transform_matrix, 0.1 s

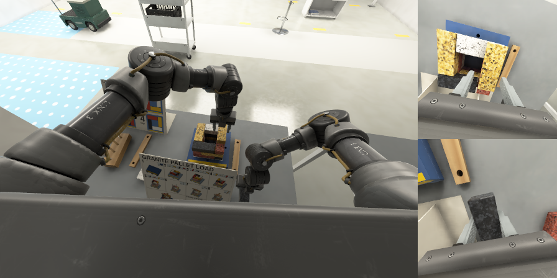R 283 -171 77, 1 1 -100, -12 -99 -1, 45. L 528 -45 225, 1 0 -100, -10 -99 0, 58. Base. Camera 118 1 803, 52 2 -86, 4 -100 0
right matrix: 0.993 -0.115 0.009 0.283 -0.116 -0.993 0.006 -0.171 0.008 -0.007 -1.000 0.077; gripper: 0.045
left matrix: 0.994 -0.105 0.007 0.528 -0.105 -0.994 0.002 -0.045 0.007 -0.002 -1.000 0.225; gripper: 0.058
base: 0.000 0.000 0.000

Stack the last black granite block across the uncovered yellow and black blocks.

right matrix: 0.993 -0.115 0.005 0.291 -0.115 -0.993 0.002 -0.172 0.005 -0.003 -1.000 0.133; gripper: 0.035
left matrix: 0.994 -0.113 0.006 0.527 -0.113 -0.994 0.003 -0.004 0.005 -0.003 -1.000 0.237; gripper: 0.065
